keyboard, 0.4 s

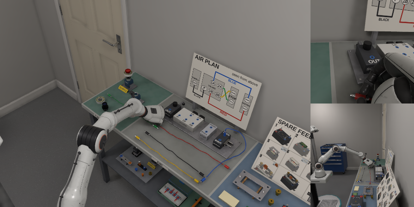R -30 1313 1344, -9 91 40, 98 0 21, 0, tips 25 50 154, 26 79 157, 9 62 93, -14 59 83, -31 59 75. Base. Camera 1307, -1 66 75, 100 1 0

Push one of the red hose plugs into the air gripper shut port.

> d7 r50 s7 k4 q3 l4 thumb 0 4 -1 index 1 -3 -2 middle 0 1 -2 ring 0 1 -2 little -1 0 -2
